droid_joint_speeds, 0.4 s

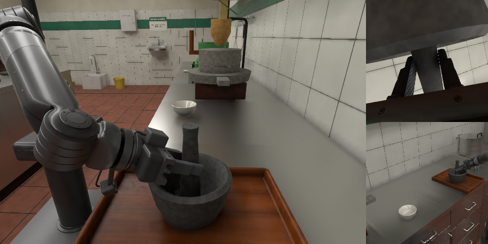R joints 65 51 19 68 54 66 71, 638 -487 984, 77 44 -46, -50 87 0, 36. Camera 649 -848 1219, -6 92 -37, 100 6 -2

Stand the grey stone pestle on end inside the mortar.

[-0.01, 0.00, 0.00, 0.00, -0.01, -0.01, -0.01, 0.44]
